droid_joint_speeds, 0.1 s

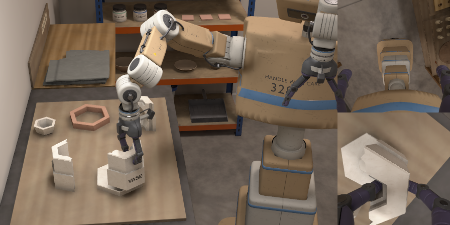R joints -45 141 22 71 -67 42 65, 427 -506 153, -1 0 -100, 70 71 0, 30, tips 0 -24 145, 0 23 146. L joints 160 -18 -133 67 -40 84 -81, 348 5 351, 0 0 -100, 0 -100 0, 126, tips 0 75 146, 0 -74 147. Torso joints 506. Base. Camera 1648 -190 1122, -83 -14 -54, -17 99 1

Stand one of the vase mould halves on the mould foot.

[0.13, -0.26, -0.06, 0.29, 0.03, -0.29, 0.01, 0.88, 0.000, 0.000, 0.000, 0.000, 0.000, 0.000, 0.00, 0.01, 0.00, 0.00, 0.00, 0.00, 0.00, 0.00, 0.000, 0.000, 0.000, 0.000, 0.000, 0.000, 0.000, 0.000, 0.000, 0.00]
